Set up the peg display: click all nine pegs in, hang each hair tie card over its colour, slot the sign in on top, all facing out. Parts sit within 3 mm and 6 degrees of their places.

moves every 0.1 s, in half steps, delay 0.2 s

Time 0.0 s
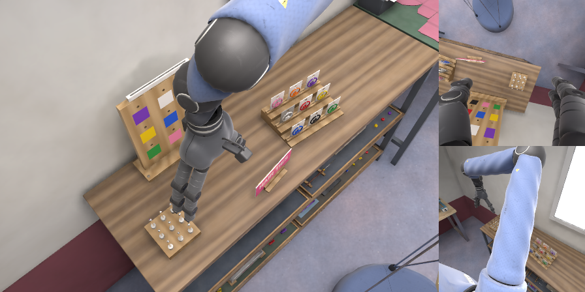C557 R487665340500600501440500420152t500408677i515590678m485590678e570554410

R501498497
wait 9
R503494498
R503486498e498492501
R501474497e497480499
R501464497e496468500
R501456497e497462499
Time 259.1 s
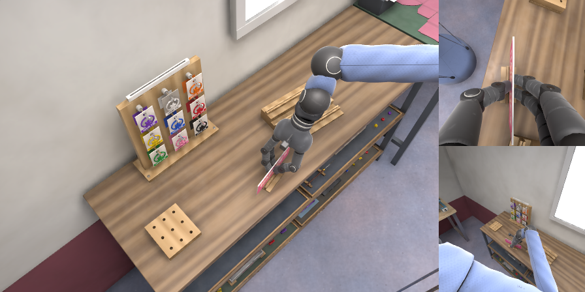C557 R528747394466592479423486562000t500489676i515508678m485509678e664672420

R457380500501504498500
R451386505502504497500
R447394508502504497500e422462537
R447408510501504498500e429440544
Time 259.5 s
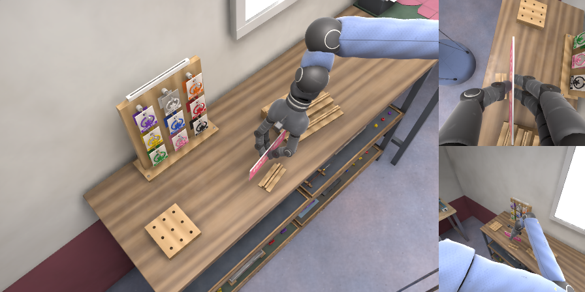C557 R519722395466592482425485564000t500489676i515508678m485509678e651661432

R449418511501504498500e438426550
R451424513e444422547
R447424515501502498500e440422542
R443424517501502498500e439422536
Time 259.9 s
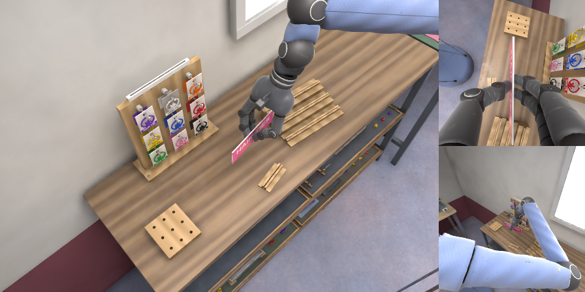C557 R509704398467593484427485566000t500489676i515508678m485509678e637647441

R437424518501504498500e436422531
R432424522501504498500e433418527
R426422525501504498500e429418522
R417418531503504499500e421414517
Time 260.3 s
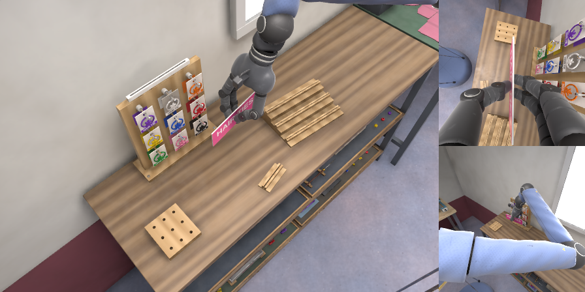C557 R495689403468593485428486568000t500489676i515508678m485509678e622630448

R407418534503504499500e416414511
R399420538503504499500e413418504
R397426542503504499500e413424497
R396436543503506499500e413434490
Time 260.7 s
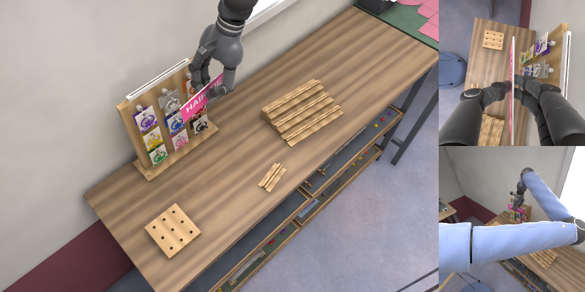C557 R476673410468594487430486570000t500489676i515508678m485509678e604612450

R398448544e415444484
R409468538504504501500e426438484
R428486531e446440488
R456504519e468456493
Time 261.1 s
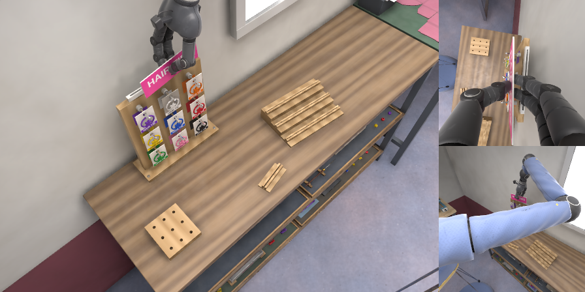C557 R455663420469595489432486572000t500489676i515508678m485509678e586598447

R480514508502502501500e488480497
R496512502
hold
hold
